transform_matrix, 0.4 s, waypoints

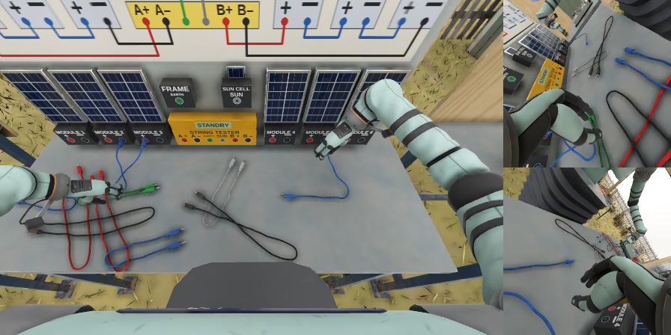R 474 -231 131, 11 7 -99, -48 88 0, 26, tips 13 20 105, 18 59 106, 4 59 106. L 340 409 89, 13 6 -99, -43 90 0, 26, tips 13 -20 105, 18 -58 105, 3 -58 105. Base. Head 0 54. Camera 72 0 631, 57 0 -82, 0 -100 0
right matrix: -0.871 -0.478 0.113 0.474 -0.474 0.878 0.065 -0.231 -0.131 0.003 -0.991 0.131; gripper: 0.026; thumb: 0.013 0.020 0.105; index: 0.018 0.059 0.106; middle: 0.004 0.059 0.106
left matrix: -0.893 -0.431 0.127 0.340 -0.428 0.902 0.055 0.409 -0.138 -0.005 -0.990 0.089; gripper: 0.026; thumb: 0.013 -0.020 0.105; index: 0.018 -0.058 0.105; middle: 0.003 -0.058 0.105
base: 0.000 0.000 0.000
head: -0.001 0.944

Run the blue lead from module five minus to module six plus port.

right matrix: -0.561 -0.826 0.058 0.421 -0.818 0.564 0.110 -0.176 -0.124 0.014 -0.992 0.119; thumb: 0.014 0.021 0.104; index: 0.018 0.058 0.106
left matrix: -0.893 -0.431 0.127 0.341 -0.428 0.902 0.055 0.409 -0.138 -0.005 -0.990 0.089; index: 0.018 -0.059 0.105
